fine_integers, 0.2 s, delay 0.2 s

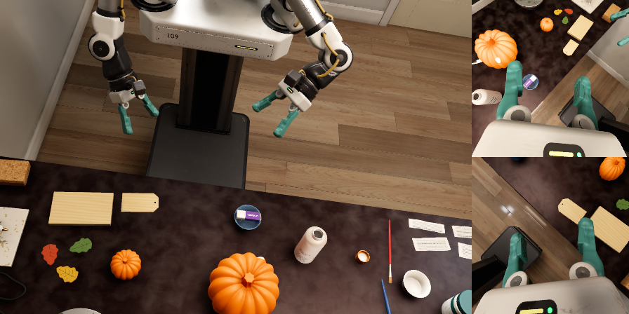R 425 -148 215, 42 45 -79, 82 -56 13, 72. L 458 141 332, 51 -60 -62, -83 -54 -15, 72. Camera 1098 3 1126, -55 8 -83, -7 99 14
42536,-14816,21510,-24450,-13671,-9171,7200,45840,14064,33215,22327,-13073,11874,7200

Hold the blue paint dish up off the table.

45503,-10750,21022,-23061,-14768,-8390,3400,47294,17896,22825,21502,-16619,10703,3024
